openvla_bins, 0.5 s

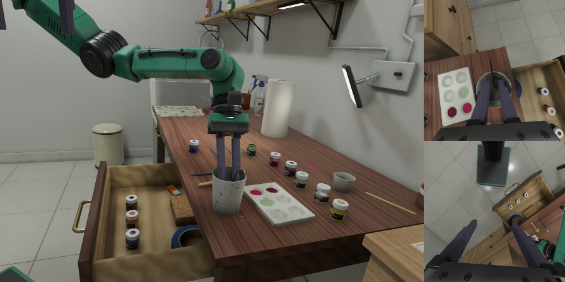R -237 -159 352, -8 94 33, 47 -26 85, 80. L 36 81 544, 1 99 -13, -98 -1 -20, 18. Camera 445, 7 -94 -33

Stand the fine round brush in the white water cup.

128 128 128 128 128 128 255 123 72 125 128 128 128 57
